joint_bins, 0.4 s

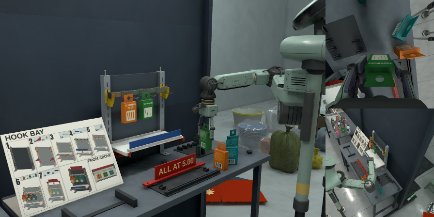R joints 57 107 -86 122 -74 85 -8, 626 41 147, 0 -1 -100, -96 29 0, 65. Torso joints 617. Base. Camera -335 1268 575, 71 -68 -19, -69 -72 0

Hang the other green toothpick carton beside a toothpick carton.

87 136 145 99 144 150 227 129 128 128 128 128
